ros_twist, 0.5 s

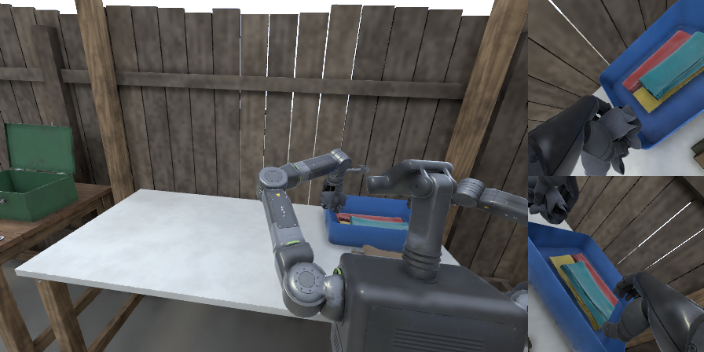R 568 -238 192, 31 0 -95, 89 36 29, 54, tips 15 12 124, 21 81 125, 4 81 126, -12 82 121, -28 84 110. L 613 78 177, -17 2 -98, -98 9 17, 30, tips 15 -23 124, 21 -67 125, 4 -69 125, -13 -63 121, -27 -65 109. Base. Camera -362 270 641, 93 11 -35, 13 -99 4

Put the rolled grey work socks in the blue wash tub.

right_twist: {linear: {x: 0.000, y: 0.001, z: 0.000}, angular: {x: 0.00, y: 0.00, z: 0.00}}
right_gripper: {position: 0.054}
right_thumb: {thumb_x: 0.000, thumb_y: 0.000, thumb_z: 0.000}
right_index: {index_x: 0.000, index_y: 0.000, index_z: 0.000}
right_middle: {middle_x: 0.000, middle_y: 0.000, middle_z: 0.000}
right_ring: {ring_x: 0.000, ring_y: 0.000, ring_z: 0.000}
right_little: {little_x: 0.000, little_y: 0.000, little_z: 0.000}
left_twist: {linear: {x: 0.000, y: 0.001, z: 0.000}, angular: {x: 0.00, y: 0.00, z: 0.00}}
left_gripper: {position: 0.029}
left_thumb: {thumb_x: 0.000, thumb_y: 0.000, thumb_z: 0.000}
left_index: {index_x: 0.000, index_y: 0.000, index_z: 0.000}
left_middle: {middle_x: 0.000, middle_y: 0.000, middle_z: 0.000}
left_ring: {ring_x: 0.000, ring_y: 0.000, ring_z: 0.000}
left_little: {little_x: 0.000, little_y: 0.000, little_z: 0.000}
cmd_vel: {linear: {x: -0.001, y: -0.066}, angular: {z: 0.000}}
